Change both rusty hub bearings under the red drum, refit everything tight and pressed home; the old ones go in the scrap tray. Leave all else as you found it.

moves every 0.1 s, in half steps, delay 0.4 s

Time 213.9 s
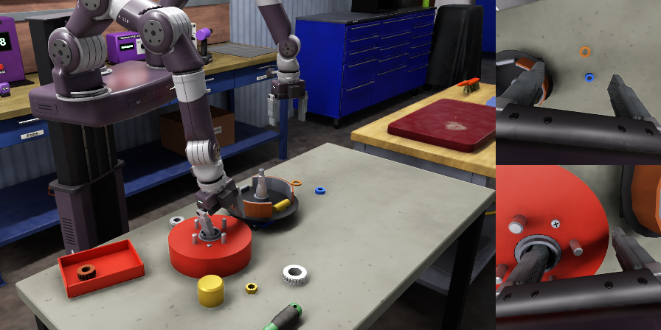C523 R484654505520597516569475568093e456532503 L530614599500600500591500542094e493499605

R492468494
R491458496
R495456497
R504460493
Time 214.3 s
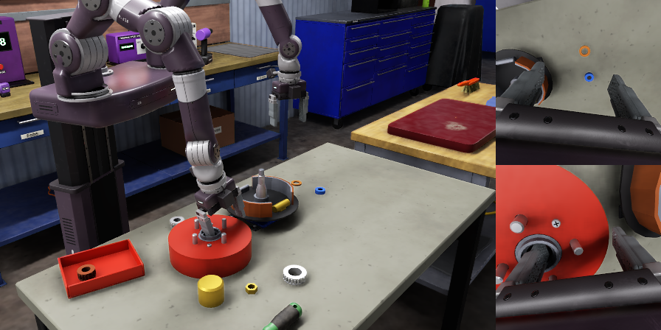C523 R484653504520596519568473568094e455530502 L531615598500600500591500542094e492499605

R511466487
R517476484
R514486482
R508494490
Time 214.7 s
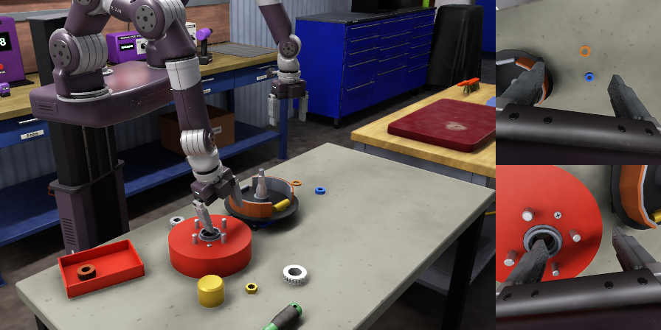C523 R484644503522596520568471567094e453522501 L530614599500600500591500542094e492499605

hold
hold
hold
hold
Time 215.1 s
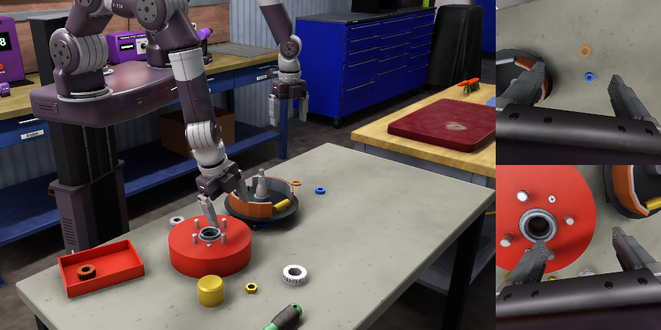C523 R487640500521596520568471567094e454519499 L531614598500600500591500542094e492499605

hold
Re494506501
Re485508508 Le498506500
Re480510511 Le502502500
hold
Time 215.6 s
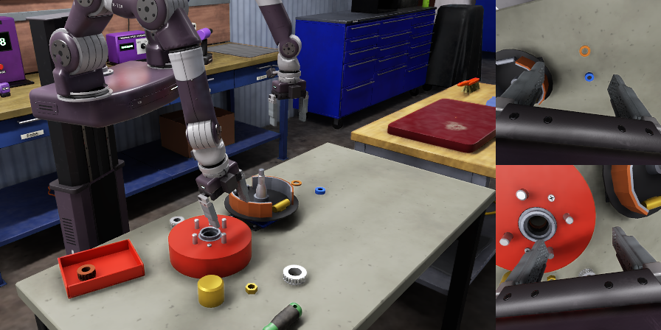C523 R487640500521596520568471567094e454519499 L531614598500600500591500542094e492499605

hold
R479502488493500512500
R460506477482500521500
R457506473477500524500
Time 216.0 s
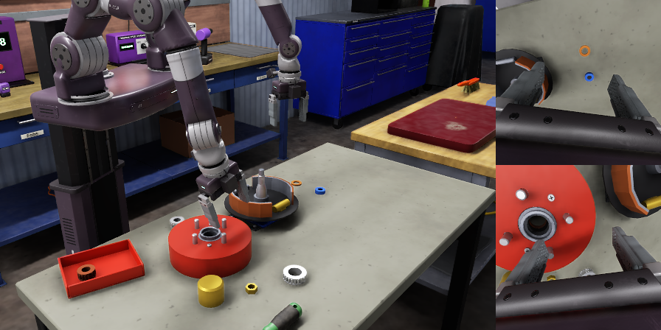C523 R487640500522596520568471567094e451521500 L531614598500600500591500542094e492499605

R457504473477500524500
R457504475477500524500
R460504477475500524500
R458506477473500525500
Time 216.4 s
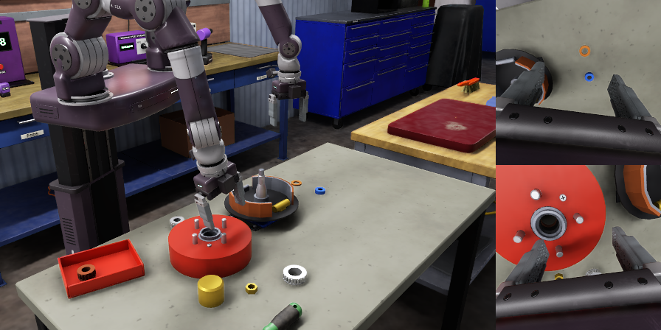C523 R482641496512599512570483569094e456518499 L531614598500600500591500542094e492499605

R455502467469500528500
R459498466472500523500
R463498474480500519500
R478498485486500511500
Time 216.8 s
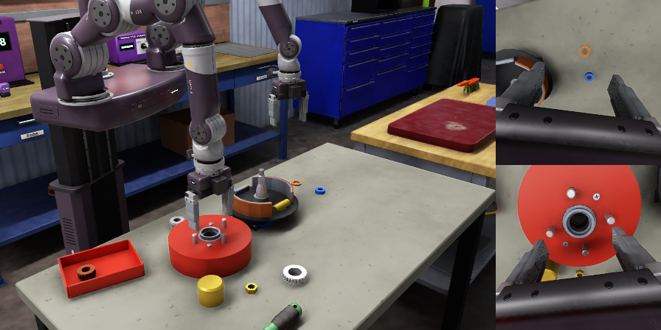C523 R475642492496600498571504570094e463517500 L531614598500600500591500542094e492499605

hold
hold
hold
R497516505
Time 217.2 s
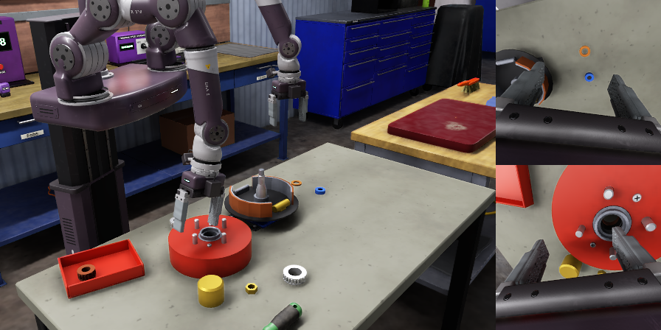C523 R467642486480596481569528567094e463519503 L531614599500600500591500542094e492499605

R498532509
R497534507
R496528501
R493522496
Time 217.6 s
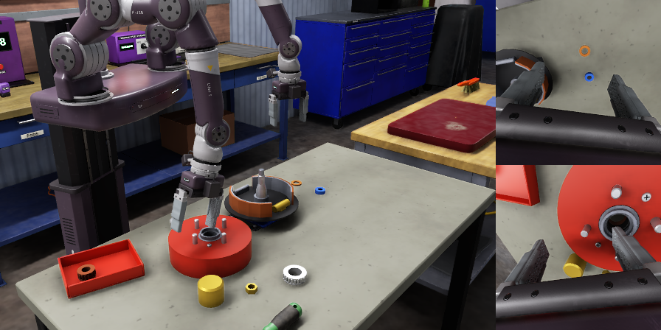C523 R467643486480596479568529567094e464521504 L531614599500600500591500542094e492499605

R490514494500500500500
R491512496
R493512497
R496512499
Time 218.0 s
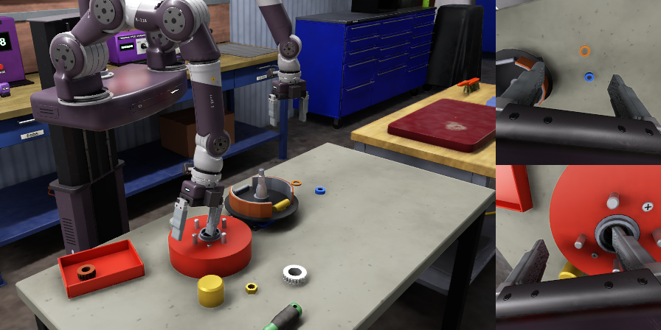C523 R466650487479596479568529567094e465527503 L531614598500600500591500542094e492499605

R496514499
R494518499
R494518499
R491520498
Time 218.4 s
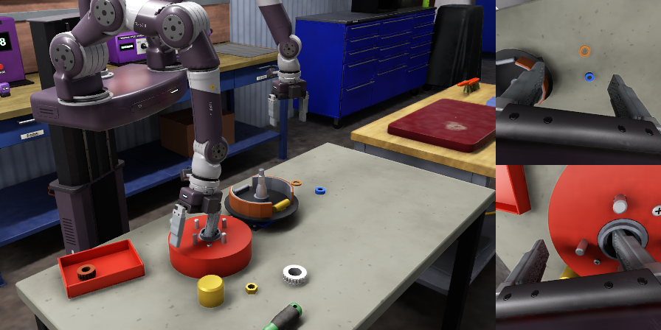C523 R465653486479596480568529567094e465529502 L531614599500600500591500542094e492499605

R489522498
R489522498
R489522498
hold
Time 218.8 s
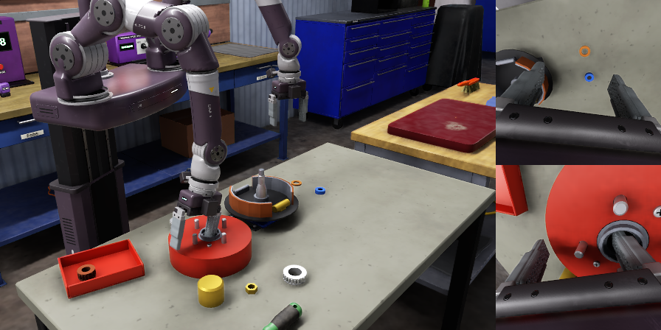C523 R465654486481596481569527567093e464530502 L531614599500600500591500542094e492499605

hold
R489526498
R492528500494500508500
hold
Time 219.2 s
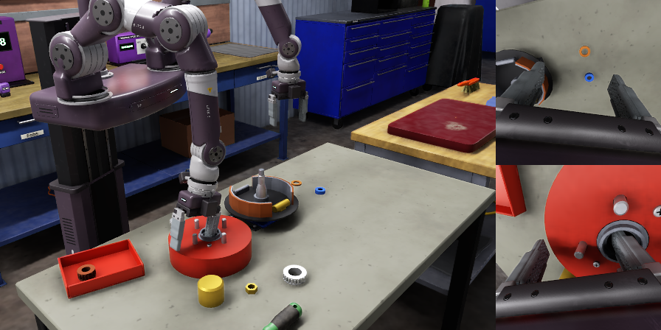C523 R465654486482597482569526567093e464530501 L531614599500600500591500542094e492500605

hold
R489528498
hold
R489526498
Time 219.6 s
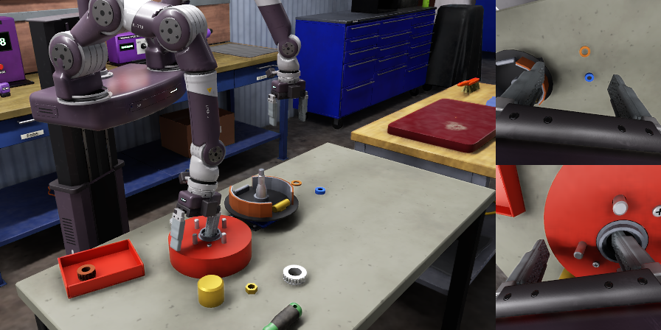C523 R465654486482597482569525567092e464530501 L530614599500600500591500542094e492500605

R494514499
R496498501
R501484504496498507500
R504468507
R503456505
R500456502
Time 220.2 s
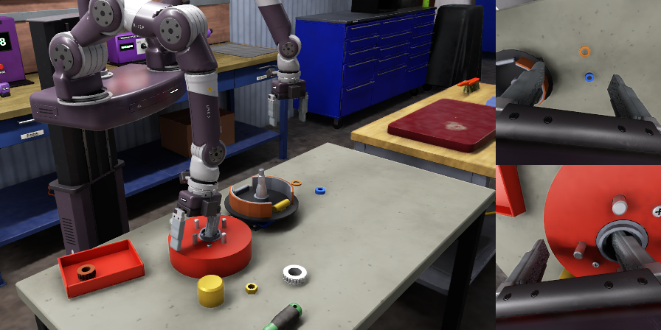C523 R465654486481596481569527567094e465530502 L531615598500600500591500542094e492500605

R503460495
R508466490
R515474484
R514482482
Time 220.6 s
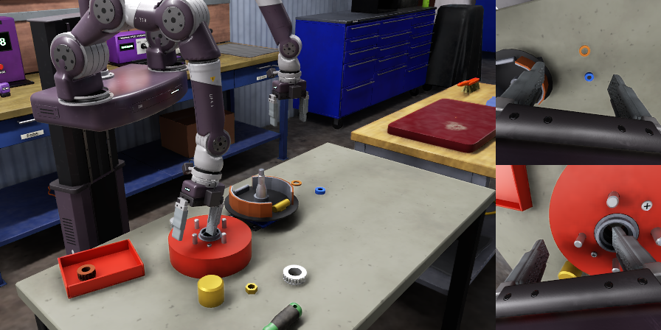C523 R467646487479596480568529567094e464523504 L531614599500600500591500542094e492499605

R509492488
hold
hold
hold
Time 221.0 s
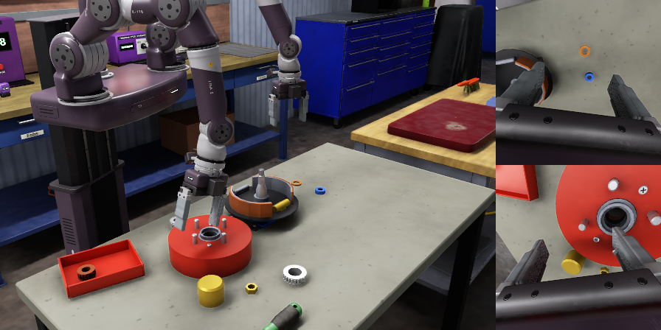C523 R470640484479596480568529567094e463518503 L531614598500600500591500542094e492499605

R498498500
R502498500500500500482
R517496494502498501500
R539496489503496503500
R560498484503492503500
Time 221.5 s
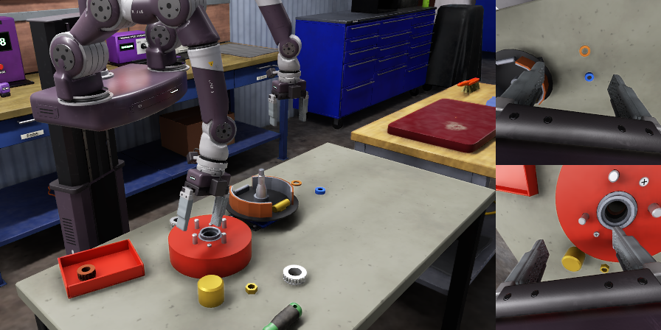C523 R470640483479596480568529567094e463518503 L531614599500600500591500542094e492499605

R576498480505486503500
R585498478508484498500
R591500477510482489500
R595502478513480476500
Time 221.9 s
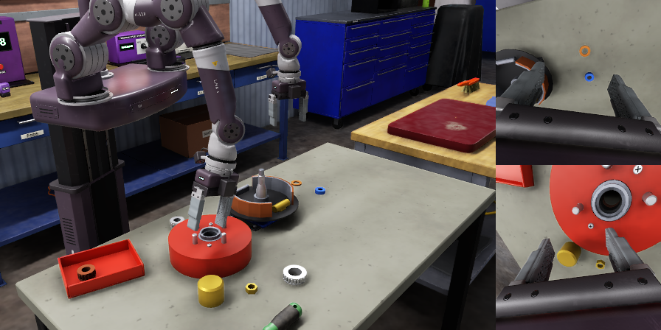C523 R479639481478595480565530570076e466520502 L531614598500600500591500542094e492499605

R596504480519480467500
R594514480519482467500
R588528480516482470500
R576538480508484482500
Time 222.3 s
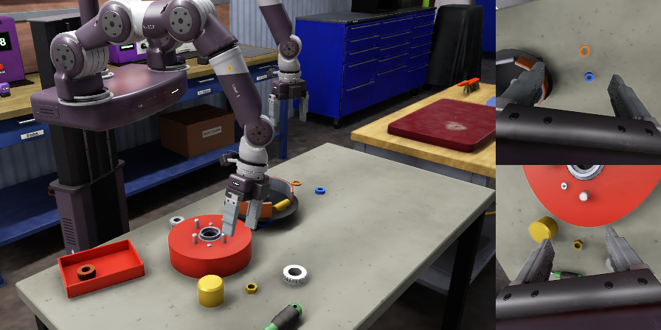C523 R499640476487598485556520580076e469526500 L531614598500600500591500542094e492499605

R561542482502486491500
R544534488
R527522494499496496500
R512510497
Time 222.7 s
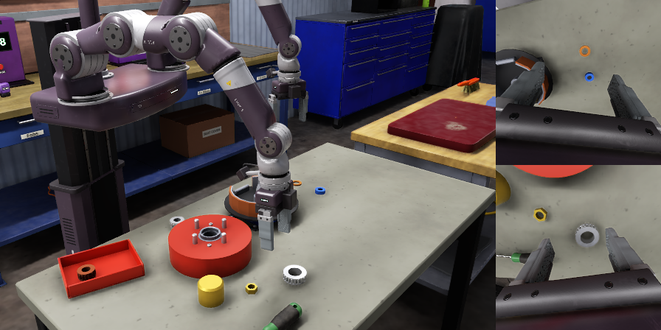C523 R518645472506600496547501588076e470538495 L531614598500600500591500542094e492499605

hold
hold
hold
R498524499
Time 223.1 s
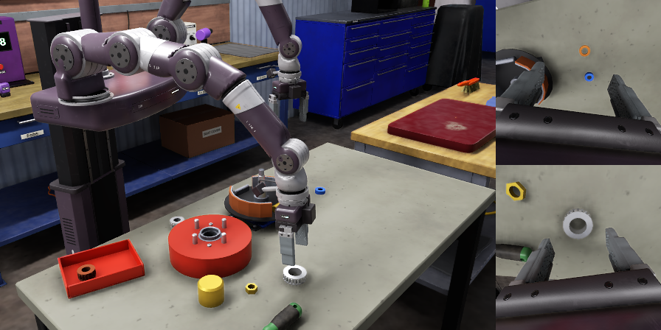C523 R526651470508600497542500591076e471550495 L531614598500600500591500542094e492499605

R496548501500498500500
R496556501
R498552500500500500500
R496540501
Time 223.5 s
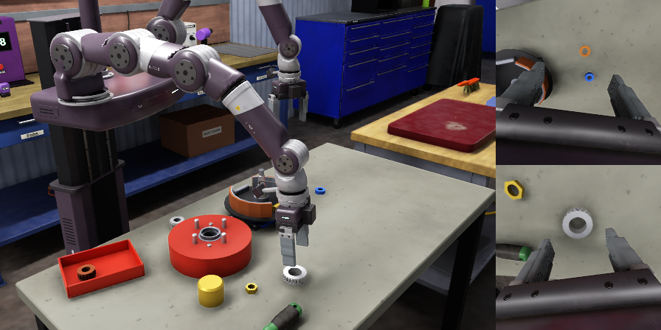C523 R526653470509600496543500590076e471552495 L531614599500600500591500542094e492499605

R496526501
R498512500
hold
hold
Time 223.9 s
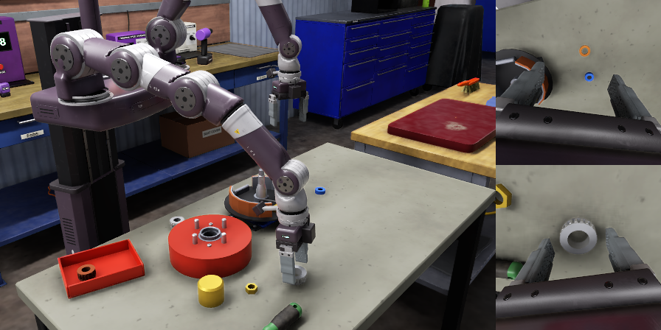C523 R525664470508600497542500591076e469566496 L531614598500600500591500542094e492499605

hold
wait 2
R495496503
hold
hold
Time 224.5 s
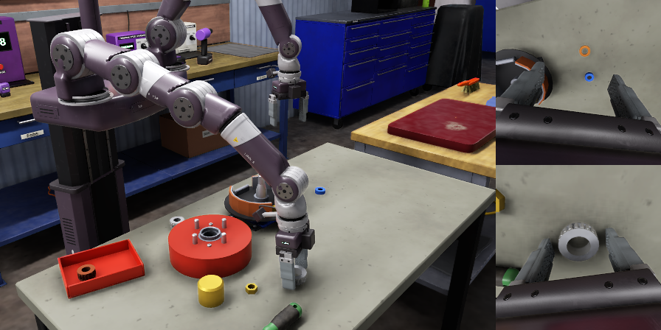C523 R526666470508600496542500591076e469569496 L531614598500600500591500542094e492499605

hold
R496498501500500500460
R496498501500500500460
R496498501500500500460
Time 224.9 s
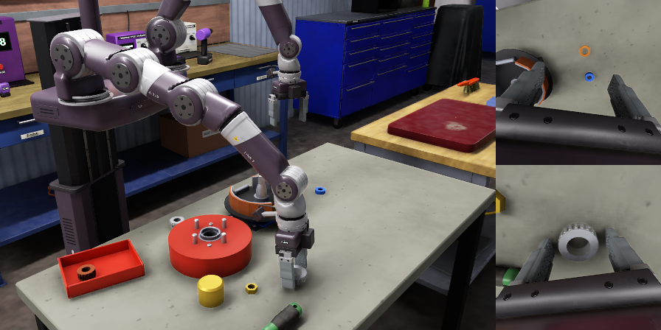C523 R525666470508600496542500591076e469568496 L531614598500600500591500542094e492499605

R496496501500500500490
R496494501500500500490
R496472507500498500490
R494450518500494500500
R489440542500490500500
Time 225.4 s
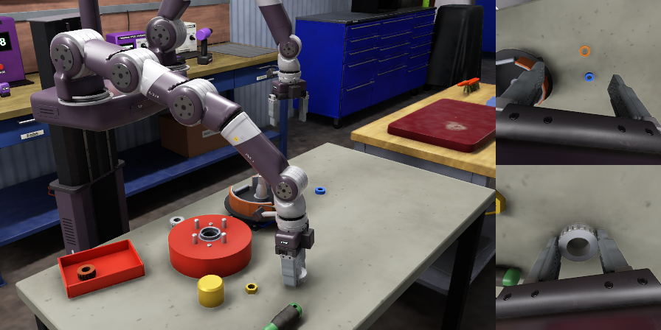C523 R525666470508600496542500591054e469568496 L531614598500600500591500542094e492499605

R482442566500486502500
R480442581500484502500
R479444587500482502500
R480444589500480502500
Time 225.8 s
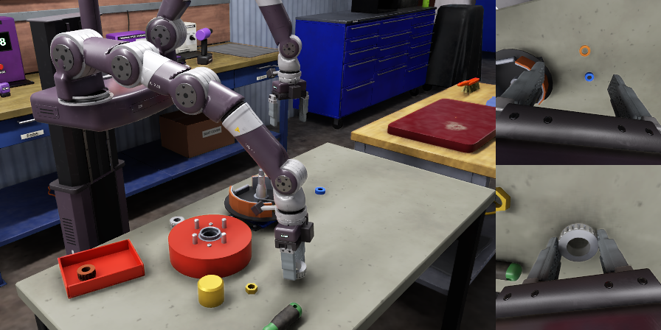C523 R525660473509600497539500592054e472554497 L531614598500600500591500542094e492499605

R479446587502478501500
R479446587502478500500
R478446589500478500500
R478446589500478502500
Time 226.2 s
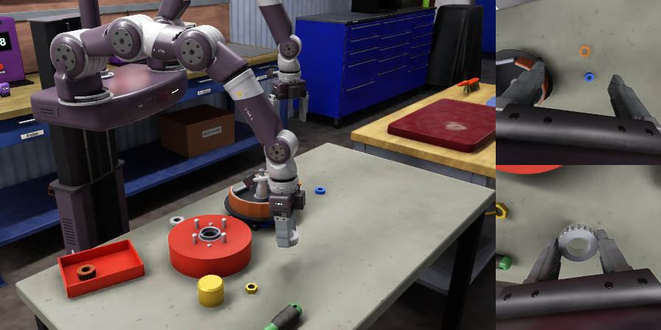C523 R521648490508600497527501596054e473534507 L531614599500600500591500542094e492499605

R479446587502478501500
R479446587502478501500
R479448587502480500500
R478460591500480500500
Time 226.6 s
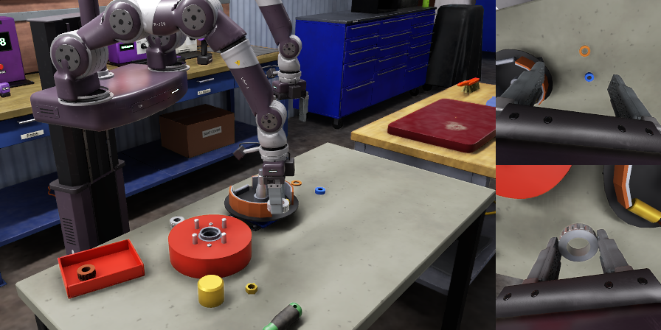C523 R516636510509600498511501599054e471520518 L531614599500600500591500542094e492499605

R479474593500482500500
R480490583502486500500
R482506566502488501500
R489520542502492501500
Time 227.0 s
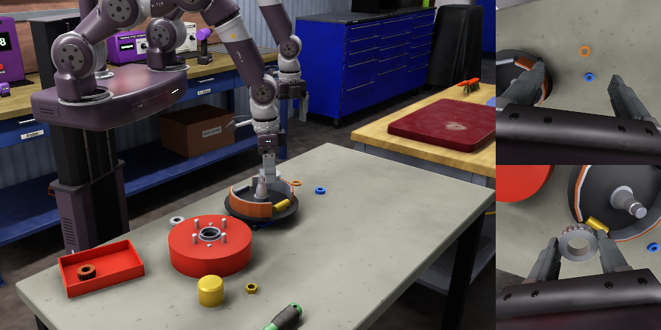C523 R512625529509600500496500600054e467510530 L531614599500600500591500542094e492499605

R494526520500494500500
R497516507
hold
hold
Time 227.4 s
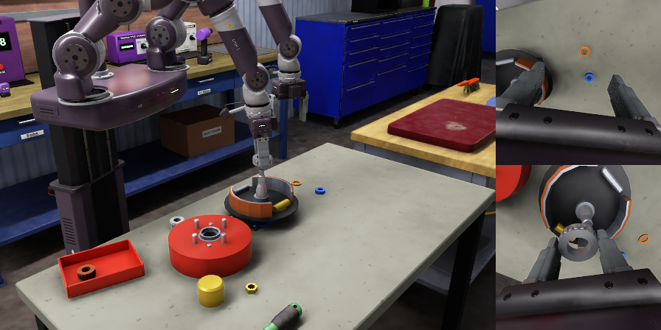C523 R508625545508600501485500599054e466510539 L531614599500600500591500542094e492499605

hold
hold
R498498499
R499500496
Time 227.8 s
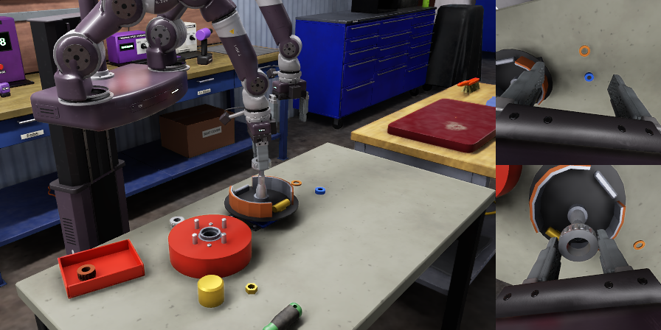C523 R508628547508600501483500599054e467512540 L531614599500600500591500542094e492499605

hold
hold
hold
R496504501
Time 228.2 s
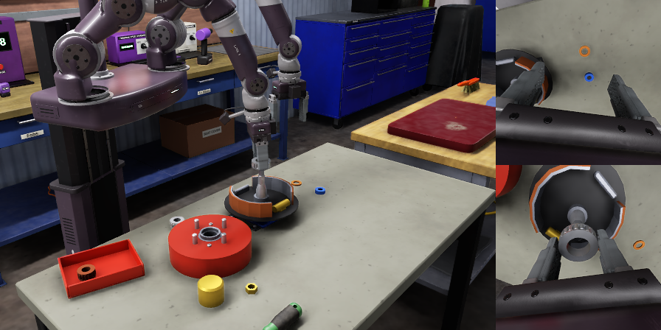C523 R508629547508600501483500599054e467512540 L531614599500600500591500542094e492499605

R494514501
R496526499
R498536499
R498546499e523536503 Le500502500
R498554499501500498500
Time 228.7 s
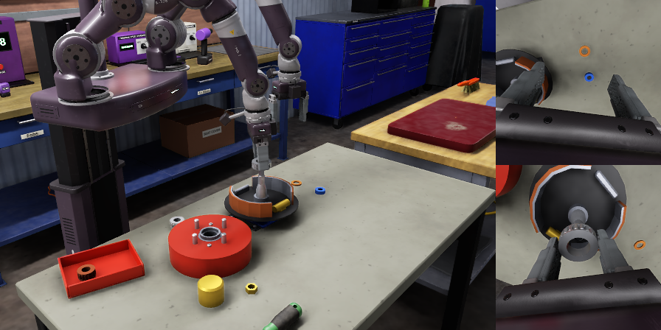C523 R508630547508600501483500599054e467513540 L531614599500600500591500542094e492499605

R498550499
R496540501
R496528501
R498522499
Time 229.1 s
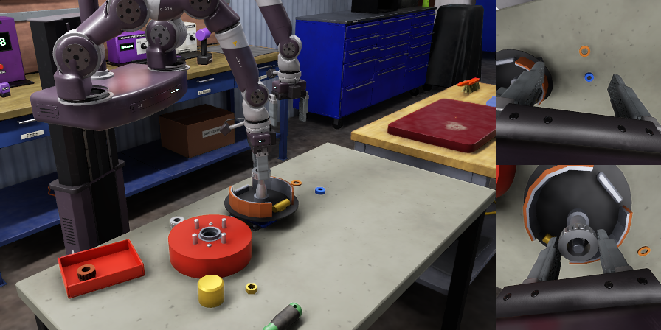C523 R508639547508600501483500599054e472521541 L531614599500600500591500542094e492499605

R496524499
R496524499
R496514499
hold
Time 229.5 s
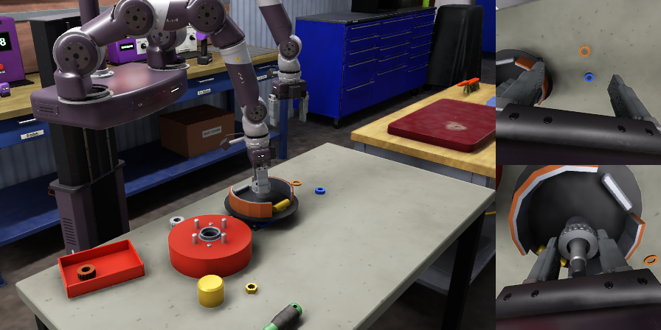C523 R508647547509600502483500599054e473528541 L531614599500600500591500542094e492499605

hold
R496502499500500500510
R496502499500500500507
hold
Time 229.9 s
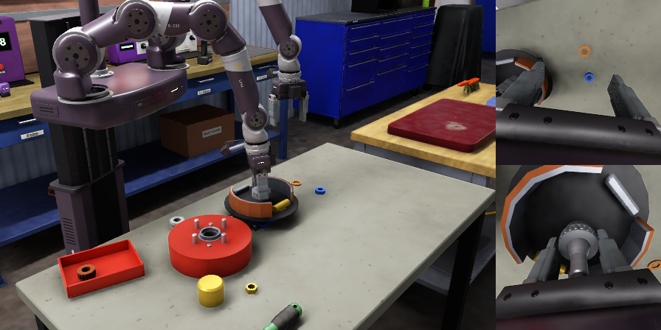C523 R508651547509600502483500599054e474530541 L531615599500600500591500542094e492499605

hold
R498494500
R498476500
R498460499500500502500
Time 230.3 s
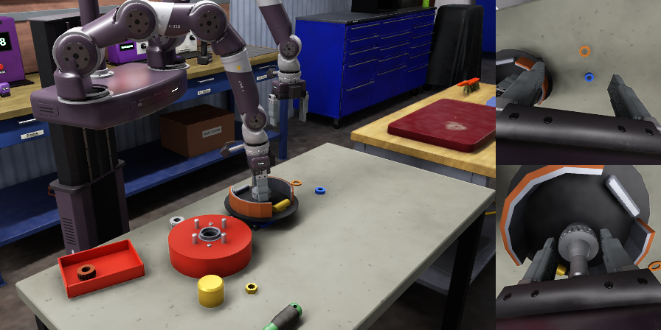C523 R508652547509600502483500599061e474531541 L531614599500600500591500542094e492499605

R498472499498500511500
R498492499498500517500
R498500499499500513500
hold
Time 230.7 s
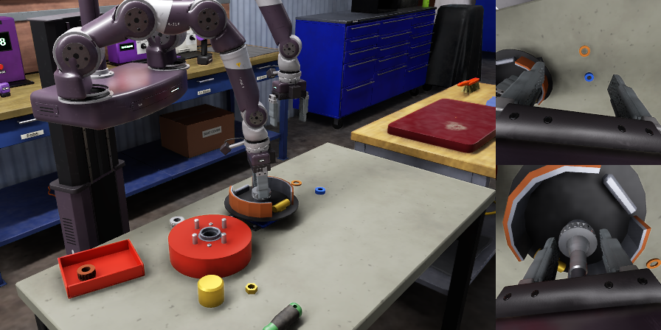C523 R508647547509600502483500599061e473527541 L531614599500600500591500542094e492499605

hold
hold
R498498500500500500479
R498498500
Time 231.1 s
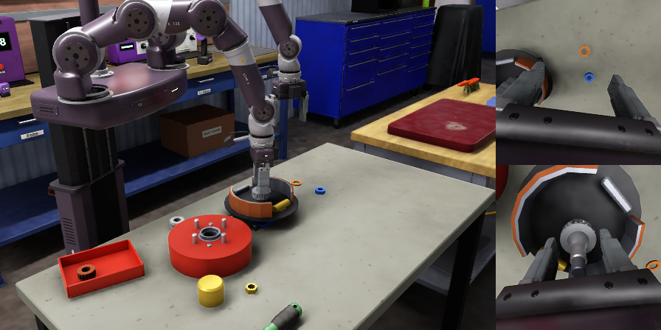C523 R508647547500600501483499599061e474528541 L531615599500600500591500542094e492499605

hold
hold
R498500499
R498504499
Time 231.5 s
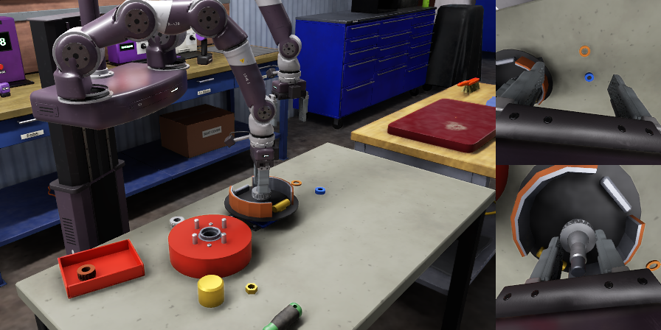C523 R508647547500600500483500599040e474528541 L531614599500600500591500542094e492499605

R498510499
R498514499
R498516499
R498522499
R498528499500500500500
